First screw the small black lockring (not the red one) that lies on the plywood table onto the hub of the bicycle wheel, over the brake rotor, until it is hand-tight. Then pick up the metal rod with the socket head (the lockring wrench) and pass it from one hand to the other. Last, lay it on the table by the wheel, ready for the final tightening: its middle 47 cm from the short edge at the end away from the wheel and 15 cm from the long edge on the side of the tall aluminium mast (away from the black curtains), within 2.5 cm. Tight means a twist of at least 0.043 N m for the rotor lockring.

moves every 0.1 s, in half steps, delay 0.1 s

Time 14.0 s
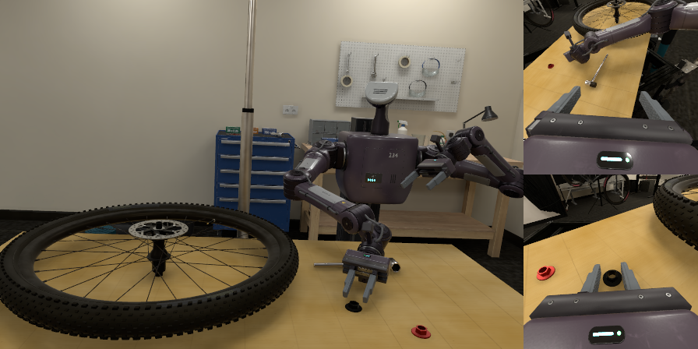C511 R560617470457540419412500547036e534576588 L628569575426555462466519592110e738570621

R498518502
R498510502
R498502502
hold
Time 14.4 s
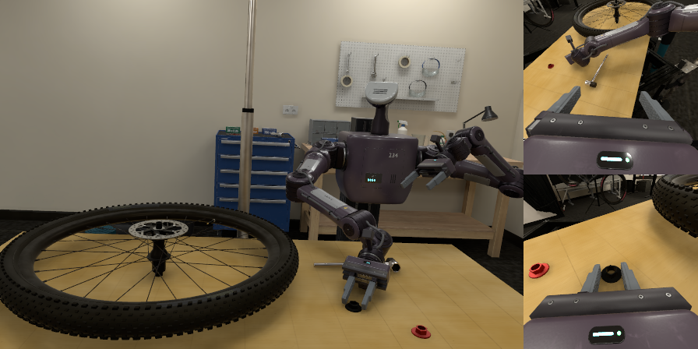C511 R560620470456540419412500548036e535576588 L628569575426555462466519592110e738570621

R500498502500500500463
hold
hold
hold
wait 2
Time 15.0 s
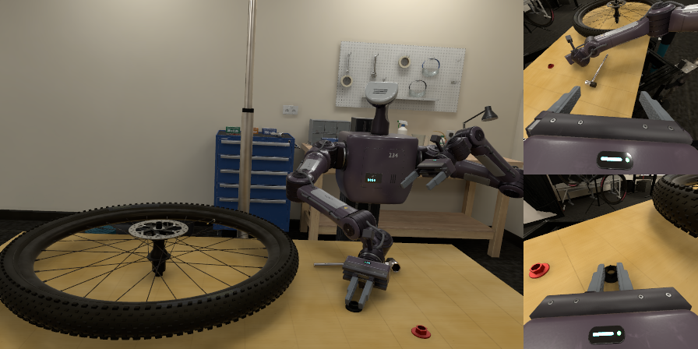C511 R560620470456540419412500548021e535576587 L628570575426555462466519592110e738570621

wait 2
R498480502
R499462504
R493446505
R487436507500498500500
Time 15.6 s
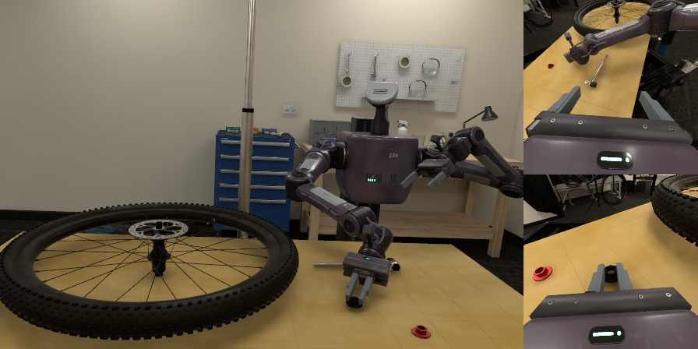C511 R559614470456540419412500548021e533575588 L628570575426555462466519592110e738570621

R481422506500496500500
R473412507500494500500
R469406510500492500500
R462404512500492500500
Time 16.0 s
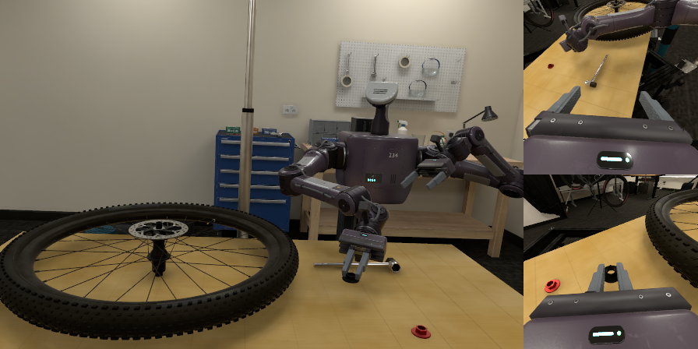C511 R555597472459540418410500544021e526570591 L628570575426555462466519592110e738570621

R446416517500492500500
R429434520500492500500
R413458523500494500500
R403476527500494500500
